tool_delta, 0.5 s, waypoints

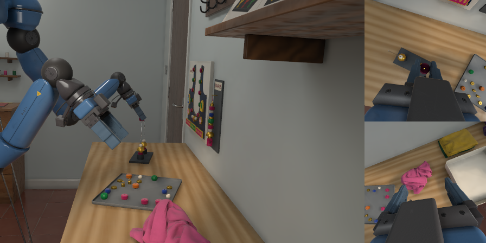R -156 199 889, 70 71 -2, -3 0 -100, 94. L -188 280 1767, 55 82 15, 26 0 -97, 26. Camera 515, 1 16 99, 100 -5 0

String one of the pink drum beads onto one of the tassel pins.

R500500500 L464501551500500500475
